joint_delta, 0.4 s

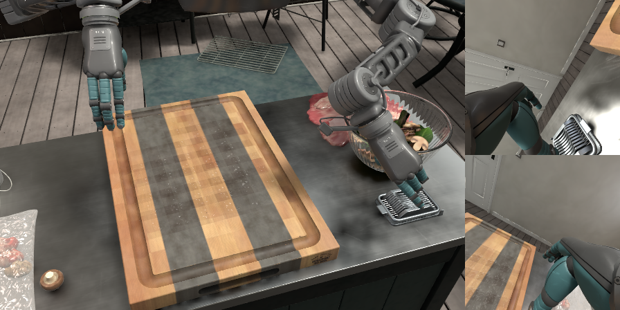R joints 76 59 -57 109 -117 85 -136, 573 -275 257, 0 0 -100, 100 0 0, 96, tips 15 -12 123, 21 106 124, 4 106 125, -13 107 122. L joints 69 28 -71 75 22 -91 39, 688 265 97, -9 54 -84, -99 -17 0, 53, tips 15 0 124, 15 -93 126, 6 -44 74, -10 -40 66. Torso joints 382. Base. Camera 1264 -145 723, -75 8 -66, 11 99 0

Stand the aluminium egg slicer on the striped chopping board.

L494511497505494504497501t500500500i500500500m500500500r500500500 B500500500
